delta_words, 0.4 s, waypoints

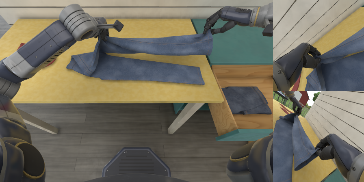R 305 321 495, -39 88 27, -72 -47 51, 0, tips 15 45 122, 21 55 126, 3 53 124, -12 49 122, -28 51 109. L -140 355 494, 0 96 28, 0 28 -96, 0, tips 15 -49 120, 23 -60 126, 4 -56 125, -13 -51 122, -28 -53 109. Base. Head 0 58. Camera 1313, 0 85 53, 100 0 0

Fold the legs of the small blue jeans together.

R left 1 down 38 away 8 tipaway 1 ccw 1 tipleft 2t506535478i498475488m502491495r500500500l500500500 L right 1 down 12 near 3 cw 1t505471481i496526488m501511494r500500500l500500500 B500500500 E499500
